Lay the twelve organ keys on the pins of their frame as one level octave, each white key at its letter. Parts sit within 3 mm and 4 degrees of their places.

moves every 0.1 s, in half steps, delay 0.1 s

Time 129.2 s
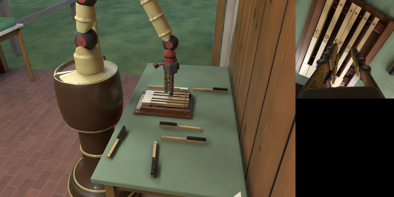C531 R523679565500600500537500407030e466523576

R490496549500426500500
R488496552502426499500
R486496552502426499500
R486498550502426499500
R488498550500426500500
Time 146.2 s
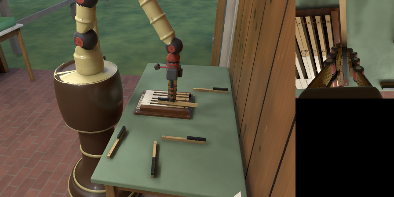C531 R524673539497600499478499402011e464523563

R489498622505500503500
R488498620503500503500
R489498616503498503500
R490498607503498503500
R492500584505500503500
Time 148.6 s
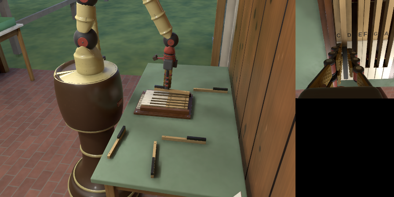C531 R521680582493600502479500402011e468524584

R498504499
R498504499
R498506501
R498506501
R498504499
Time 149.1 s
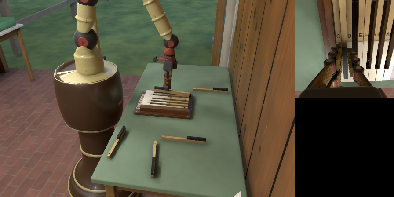C531 R521683582493600502479500402011e470526584

R496506499499500496500
R493510498500500494500
R494512500500500492500
R496512499498500492500
R496510499498500494500
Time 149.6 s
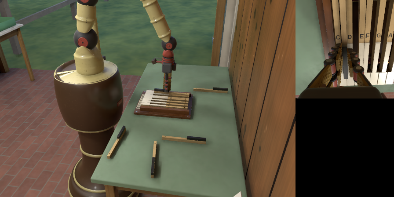C531 R520686582496600501479501402011e470527584

R496510499499500496500
hold
R496500499
hold
hold
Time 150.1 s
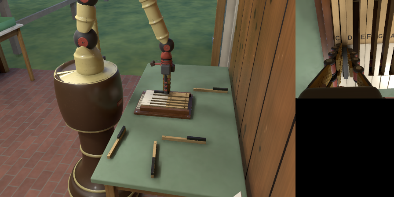C531 R520688582500600500479500402011e470527585

R498498499500500500510
R498498499500500500504
hold
hold
hold
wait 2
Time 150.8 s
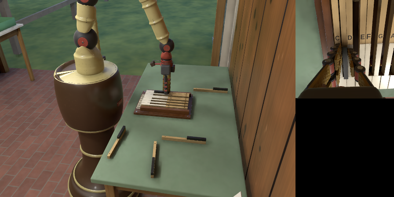C531 R520689582499600500479500402015e470528585

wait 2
R498488499
R498476499499500498514
R499460496499502498500
R498450492500506500500
R502458479502520499500
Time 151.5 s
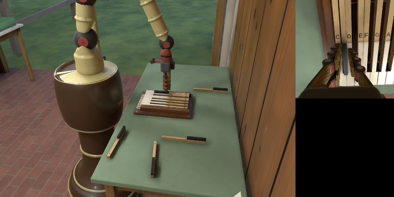C531 R520683582500600500478500402015e467525585

R507478460500536500500
R513492440501552502500
R518496428501564502500
R518496420500572500500
R515496418498574499500
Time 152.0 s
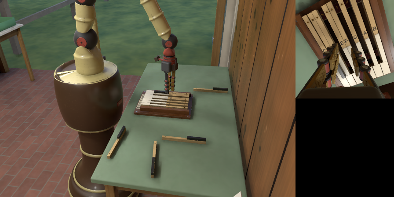C531 R523679568500600501438501421029e465523579

R515496418498574499500
R516498420498574501500
R518498420498576501500
R517498418498576499500
R517496418498574499500
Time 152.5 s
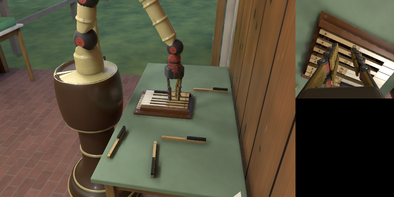C531 R528679546500600501402500480029e468526568

R515496418500574500500
R518496420500574500500
R518498420498574499500
R518498420498574499500
R516498420498574501500
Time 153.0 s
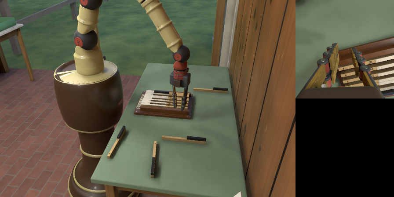C531 R533679524500600501412500548029e471530557

R518498420498574501500
R518496420498574499500
R516496420498574499500
R518496420498574499500
R518498421498574501500
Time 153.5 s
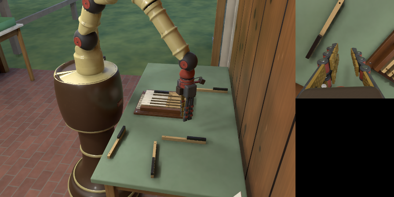C531 R538679502500600500464500593029e474537545

R517498424498570501500
R515500437498560499500
R508506452498546499500
R505522474499528498500
R501534489499512498500
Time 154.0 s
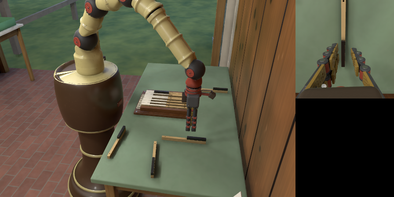C531 R542680485500600500518500598029e477545535

R500532500
R499518502498500501500
R499504502
hold
hold
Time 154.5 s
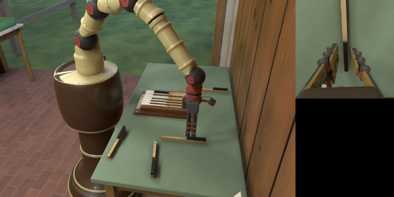C531 R542687484499600500521500598029e479549533

hold
R499498502
R500496506
R500496506
Re511498495
hold
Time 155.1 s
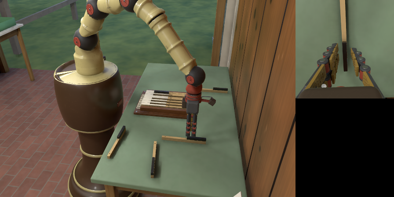C531 R542687484500600500521500598029e479549533

hold
R498510501
R496522501
R496530501
R498526501
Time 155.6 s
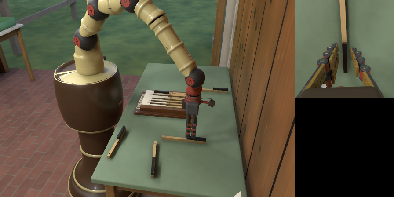C531 R542690484499600500521500598029e480550532

R499518502
R499508502
R499502502
hold
hold
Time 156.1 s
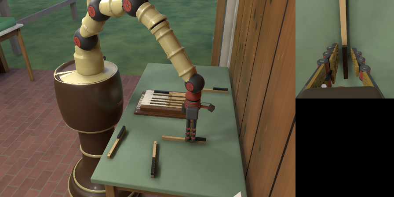C531 R542695484499600500521500598029e482553531

R499496502499500498471
hold
hold
hold
hold
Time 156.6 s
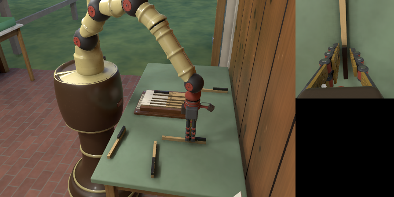C531 R542695484500600500521500598019e481553531

hold
hold
hold
hold
hold
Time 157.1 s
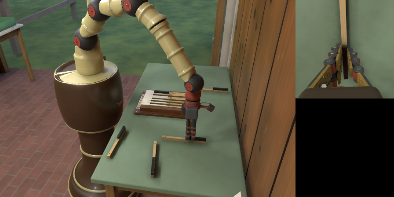C531 R542695484500600500521500598011e481553531

R498490501
R498480501
R499454502
R499430504
R497414511500492500500
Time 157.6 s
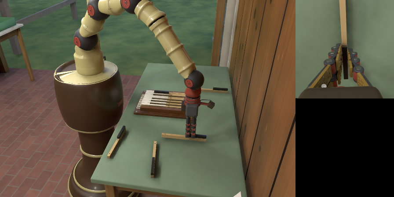C531 R542689484501600500521500598011e480550532

R492418521501480502500
R489440539501464502500
R487466554500448500500
R485486567502436499500
R482492572502430499500
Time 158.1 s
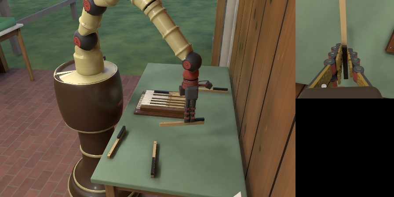C531 R540674493501600499489501599011e474538540

R479496575502428499500
R479496575502428499500
R478496573502428499500
R478496573504428499500
R480496573504428499500
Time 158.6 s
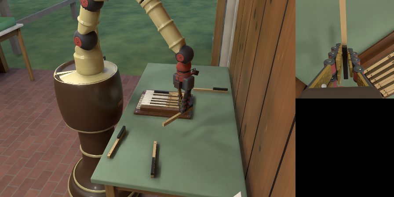C531 R535673514502600501429500571011e470531550

R479496575502428499500
R479498575502428499500
R478496573502428501500
R478496571504428501500
R479496571504426501500
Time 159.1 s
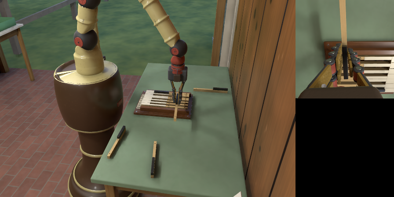C531 R530673534500600503401500510011e467526560

R479498571504428501500
R480496573502428501500
R478496573502428501500
R478496573502428501500
R478498571502428501500
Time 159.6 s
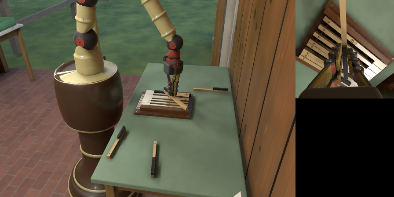C531 R525673554497600504416499445011e465523569

R479496571502428501500
R479498569503430503500
R480498565503434503500
R484498551502448501500
R488502535502464501500
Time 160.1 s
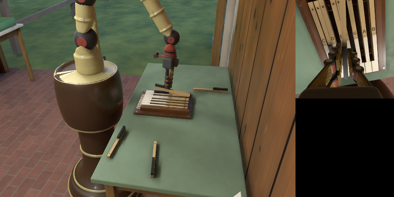C531 R520674572493600502466499406011e464521579

R491516517502480501500
R495528506502492499500
R498526501
R498514501
R496504499
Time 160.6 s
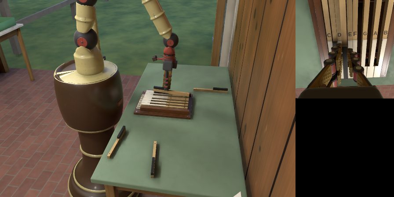C531 R519679576492600502479500402011e467523581

hold
hold
hold
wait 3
R497498497
hold
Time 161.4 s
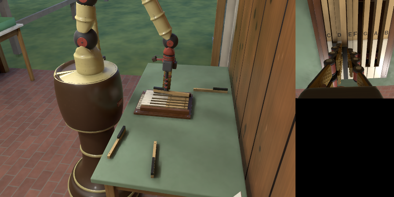C531 R519680576492600502479500402011e467523581

hold
R498496499
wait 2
R498498499
Re518502499
R498500499
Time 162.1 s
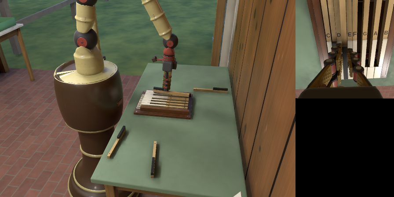C531 R519680576492600502479500402011e467524581

R499502498
R498504499
R498506499
R498506499
R498506499
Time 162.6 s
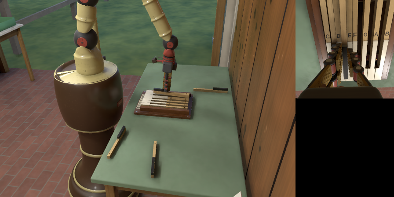C531 R519682576493600502479500402011e469524581

R498506499
R496506499499498498500
R494508500499498496500
R494510500498500494500
R494512500498500494500
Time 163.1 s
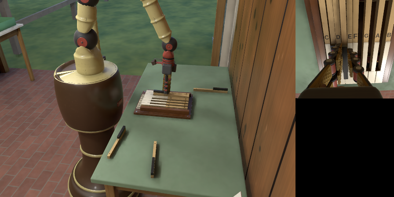C531 R519685576495600501480500402011e470525581

R494512500500500494500
R494512500500500494500
R494508500
R496502499
hold
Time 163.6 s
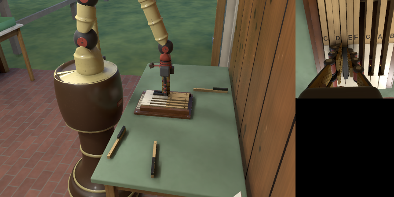C531 R518688576500600500479500402011e470526581

hold
hold
R496498499500500500510
R496498499500500500504
hold
hold
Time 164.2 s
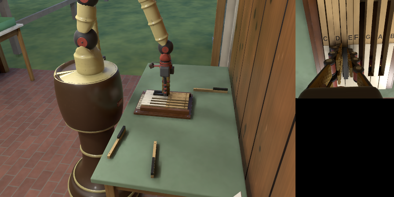C531 R518688576500600500480500402011e470527581

hold
R500496500
hold
hold
hold
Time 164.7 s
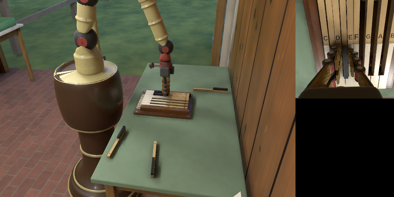C531 R518688576500600500480500402015e470527581

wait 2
R498488499
R498476499500500500514
R500460500500498500500
R504450501500494500500
R516460504500480500500
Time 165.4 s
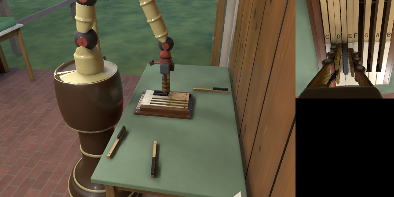C531 R518683576500600500481500402015e467524581

R529480508500464500500
R544494514501448502500
R558496518500436500500
R562498519500428500500
R562498519500426500500
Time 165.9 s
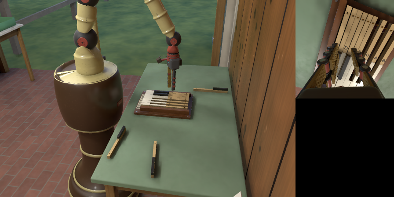C531 R530679579499600500524500403029e469524583

R564496518501426498500
R563496521501426498500
R561496521500424500500
R565496520499424498500
R564496518501426498500
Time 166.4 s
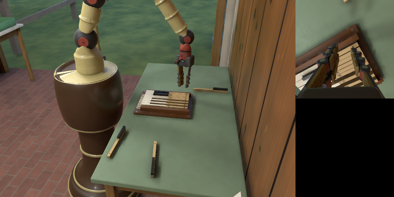C531 R548679585499600499582500442029e479530586

R562498519502426499500
R562496519502426499500
R562498519499426498500
R565496520501426498500
R563496521501426498500
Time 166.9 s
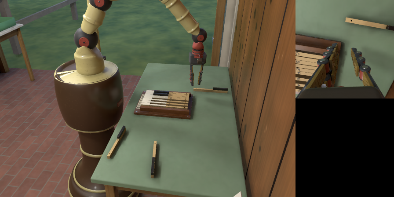C531 R566679590499600499600501508029e488537589

R563496521501424498500
R562498519500424500500
R562496519500426500500
R562496519501426498500
R563496521501426498500
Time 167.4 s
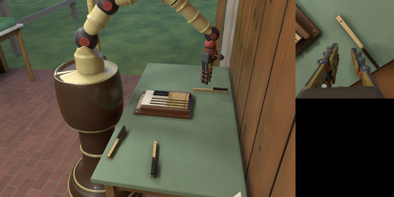C531 R584679596499600500571501571029e498547591

R558498520501430498500
R549500517501440498500
R536506510499454498500
R520520504499472498500
R507534502502488499500
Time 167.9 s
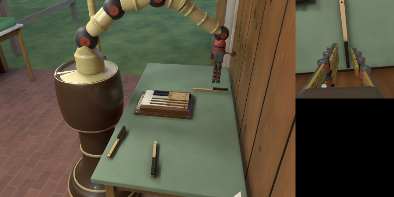C531 R598680600499600499523501597029e506558594

R500530500502496499500
R499518498
R498506499
hold
hold
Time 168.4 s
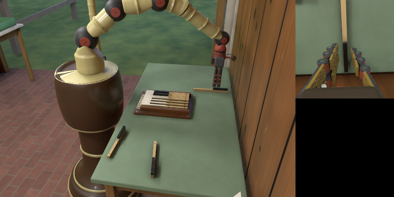C531 R598687600499600500520500598029e509563594

hold
hold
R498508499
R498520501
R496528501
R498526501499500498500
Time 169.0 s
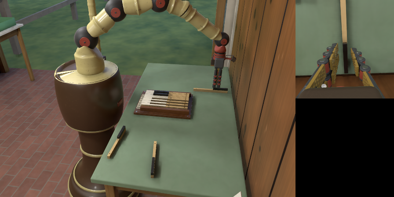C531 R598689600499600500520500598029e509564594

R496518499
R498508499
R498500499
hold
R496496499500500500471
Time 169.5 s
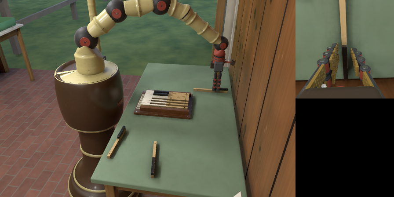C531 R599694601500600500520500598029e510567594

hold
hold
R498496499
hold
hold
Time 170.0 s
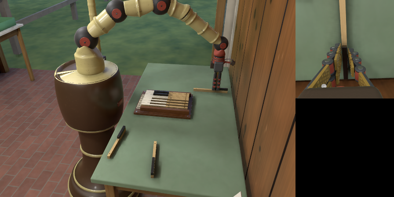C531 R598695601500600500520500598012e510567594

R498496499
hold
hold
hold
R498490499
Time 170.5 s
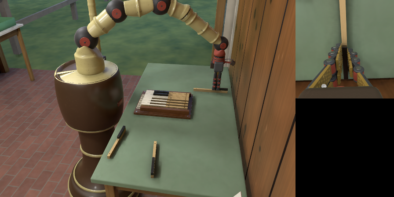C531 R598695601500600500520500598011e510567594

R498478499
R498452499
R496428499500502500500
R488416495500510500500
R479420492500520500500
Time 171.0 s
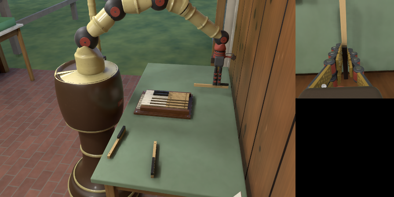C531 R598684600500600500522500598011e508562594

R466442483500536500500
R451466477500552500500
R439486472500564500500
R437492471500570500500
R433496470498572501500
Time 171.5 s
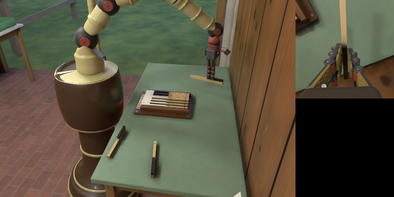C531 R587674595501600500562500579011e499547592

R433496470498572501500
R433496470498572501500
R433496470498572501500
R433496472498572501500
R433496472498572501500
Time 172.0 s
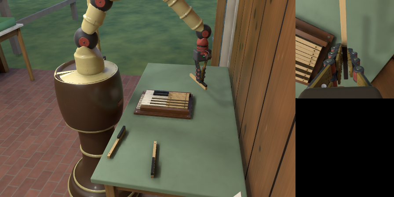C531 R569674588501600497597500522011e489537589

R433494470498572501500
R432496468498572501500
R433496470498572501500
R433496470499572502500
R434496470499574502500
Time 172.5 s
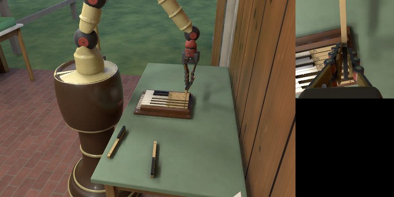C531 R551674580499600496590499456011e480530586

R433496470499574502500
R431496471499572502500
R433496470499572502500
R433496472501572502500
R433498472501572502500
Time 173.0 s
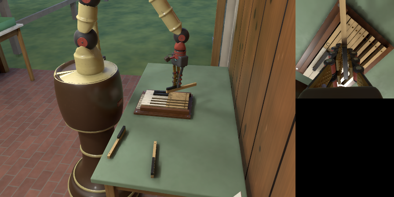C531 R534674573495600497542500409011e471525582

R435496471499570502500
R439496472499566502500
R452498479501552502500
R464504484501536502500
R478516490499520502500
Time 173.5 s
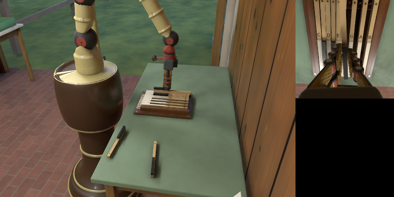C531 R519674566494600501486500401011e463521578

R491526497499508502500e529514493
R498526499500502500500
R498518499
R496506499
hold
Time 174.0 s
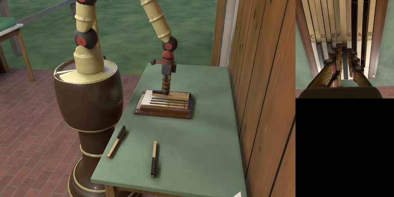C531 R517680565492600501479500402011e467523576

hold
hold
R499498498
R499500498
R498502499
